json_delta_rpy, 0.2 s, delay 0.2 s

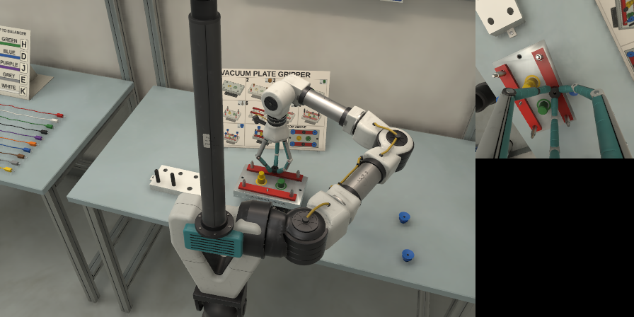R 488 -73 116, 0 0 -100, 53 -85 0, 19, tips 0 -16 198, 13 8 198, -14 8 198. Base. Camera -662 -225 1246, 71 17 -68, 22 -98 -2

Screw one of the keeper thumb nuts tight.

{"arm": {"position": {"x": 0.3, "y": 0.2, "z": -0.5}, "rotation": {"roll": 0.4, "pitch": -0.2, "yaw": -23.7}, "grip": 0.02}}
